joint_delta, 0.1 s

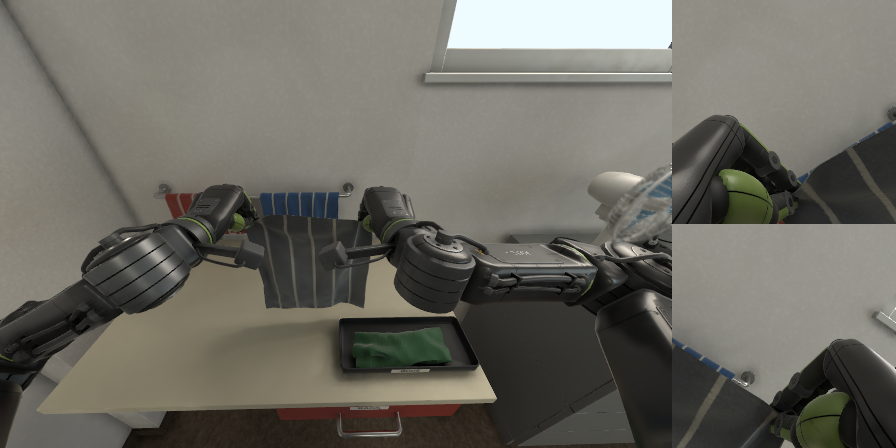R joints 87 35 -74 136 19 -97 84, 480 -57 1133, 66 13 -74, 75 2 67, 0, tips 12 43 125, 21 52 126, 4 52 126, -13 47 122, -27 49 109. L joints 62 49 -43 142 21 -89 63, 482 168 1137, 68 -8 -73, -73 0 -68, 0, tips 13 -43 124, 22 -49 125, 2 -48 125, -13 -47 122, -28 -49 109. Torso joints 393. Base. Head 0 34. Camera 111 1 1380, 82 0 -57, 0 -100 0

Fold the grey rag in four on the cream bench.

R506485493497489471501500t506530485i499481491m501491495r500500500l500500500 L503496499500505490500500t506472486i497517493m503508496r500500500l500499500 B500500500
